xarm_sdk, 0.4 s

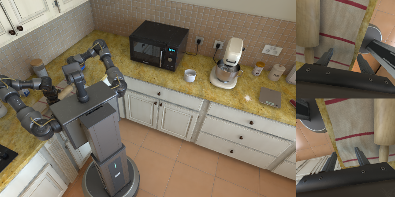R 489 -142 260, -1 0 -100, 91 41 -1, 56. L 383 104 261, 0 0 -100, -91 -41 0, 74. Base. Camera -767 249 1398, 50 -48 -72, -67 -74 2
right.set_servo_cartesian([489.2, -141.6, 260.4, -179.7, 0.0, 114.2])
right.set_gripper_position(433)
left.set_servo_cartesian([383.5, 104.4, 261.2, -179.7, -0.1, -65.8])
left.set_gripper_position(575)
base.move(0.0, 0.0, 0.0)

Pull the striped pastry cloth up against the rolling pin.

right.set_servo_cartesian([490.0, -142.0, 255.4, -179.7, 0.0, 114.2])
left.set_servo_cartesian([383.0, 104.4, 255.5, -179.9, 0.0, -65.9])
left.set_gripper_position(436)
base.move(-0.1, 0.0, 0.0)
